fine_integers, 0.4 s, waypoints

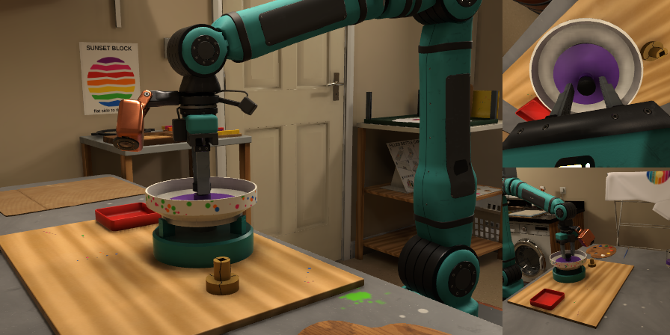R 531 -298 132, 0 0 -100, 70 71 0, 48. Camera 1222 253 316, -83 -54 -18, -54 84 -2
53130,-29752,13179,-11879,-29052,-38,4776

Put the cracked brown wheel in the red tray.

53374,-29552,15604,-12094,-29020,29,4177
